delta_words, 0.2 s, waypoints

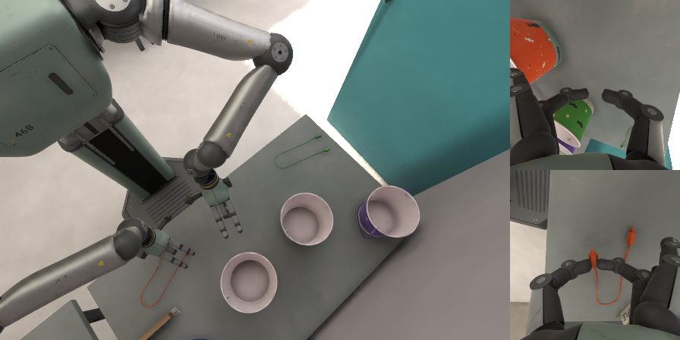R -313 995 82, 10 99 -9, 89 -13 -44, 6, tips 0 -14 128, 23 95 135, 0 10 130, -23 95 135. L -98 909 196, 26 90 -34, -27 41 87, 18, tips 0 19 129, 23 -101 131, 0 -16 130, -23 -101 131. Base. Camera 1029, -1 94 34, 100 1 0

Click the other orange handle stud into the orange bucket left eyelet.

R left 23 up 27 near 31 tipnear 5 tipright 4 close 6t500505498i500501500m500493496r500501500 L left 18 down 7 near 18 tipaway 7 cw 17 tipright 3 close 1t500500500i500498498m500500500r500498498 B500500500
